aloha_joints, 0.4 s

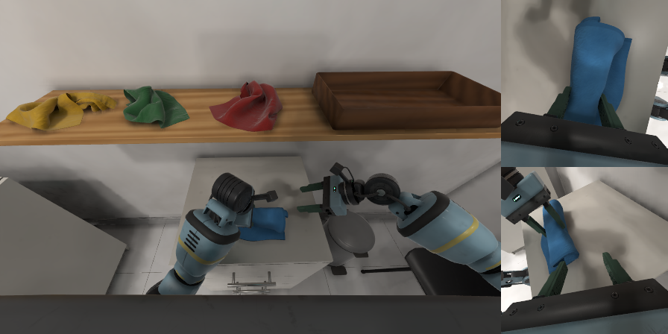R joints 52 54 -42 112 -92 51 -41, 471 -171 841, 23 74 -63, 95 -30 0, 66. L joints 42 -7 -32 108 7 -109 -60, 436 0 796, 19 -20 -96, -97 10 -21, 49. Torso joints 418. Base. Head 0 49. Camera 186 0 1323, 66 0 -75, 0 -100 0
[0.727, -0.125, -0.566, 1.881, 0.122, -1.910, -1.052, 0.44, 0.914, 0.947, -0.737, 1.949, -1.608, 0.888, -0.713, 0.60, 0.418, 0.000, 0.000, 0.000, 0.002, 0.851]

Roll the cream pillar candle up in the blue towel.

[0.626, -0.043, -0.659, 2.018, -0.014, -1.695, -1.044, 0.39, 0.914, 0.947, -0.737, 1.949, -1.608, 0.888, -0.713, 0.60, 0.418, 0.000, 0.000, 0.000, 0.002, 0.849]
